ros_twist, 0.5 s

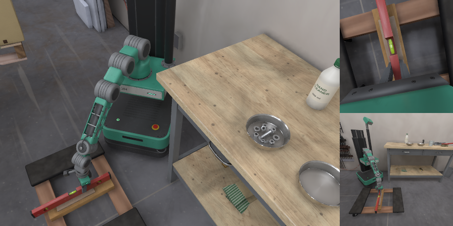R 655 -165 205, 12 -12 -99, -70 -71 0, 22. Camera 1275 422 1669, -66 -12 -74, -22 98 4

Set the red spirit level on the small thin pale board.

twist: {linear: {x: 0.000, y: 0.000, z: -0.018}, angular: {x: 0.00, y: 0.00, z: 0.00}}
gripper: {position: 0.050}
